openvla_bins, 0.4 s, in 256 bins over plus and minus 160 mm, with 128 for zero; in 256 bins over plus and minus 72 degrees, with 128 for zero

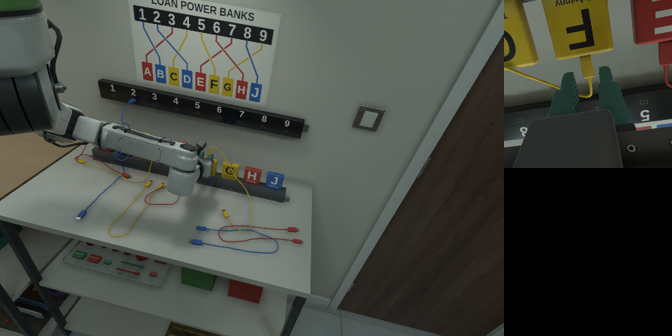R -163 -38 972, 15 -32 93, -97 -22 8, 24. Base. Camera 1549, 13 -81 -58

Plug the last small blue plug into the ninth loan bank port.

121 144 67 114 117 146 65 128 128 128
